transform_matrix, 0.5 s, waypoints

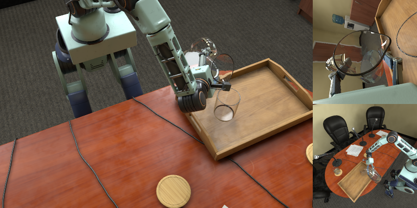R 358 359 173, -64 68 -35, 55 10 -83, 104. Camera 982 -140 969, -55 24 -80, 41 91 -1
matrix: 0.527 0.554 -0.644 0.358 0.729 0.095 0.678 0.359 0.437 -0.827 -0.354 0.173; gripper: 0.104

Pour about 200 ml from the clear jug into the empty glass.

matrix: 0.565 0.499 -0.657 0.362 0.725 0.079 0.684 0.358 0.393 -0.863 -0.317 0.176; gripper: 0.095
